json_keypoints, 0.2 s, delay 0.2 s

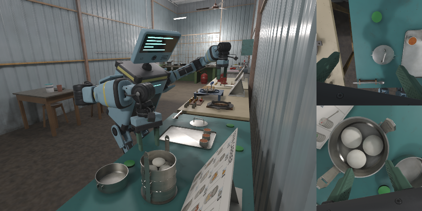R 556 -464 197, 10 -3 -99, -32 -95 0, 61. L 499 390 365, -1 0 -100, 0 -100 0, 110. Base. Camera 986 -897 534, -63 72 -28, 76 65 -3
{"right": {"points": [543.9, -460.7, 316.3, 568.8, -426.0, 197.2, 542.9, -502.4, 196.8]}, "left": {"points": [499.6, 389.9, 484.8, 499.0, 325.3, 364.6, 498.9, 455.3, 365.0]}, "base": [0.0, 0.0, 0.000]}

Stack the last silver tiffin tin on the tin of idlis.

{"right": {"points": [494.7, -469.5, 324.2, 527.0, -443.3, 204.6, 473.7, -503.8, 204.1]}, "left": {"points": [499.6, 389.7, 484.8, 498.9, 325.2, 364.5, 498.9, 455.2, 365.0]}}
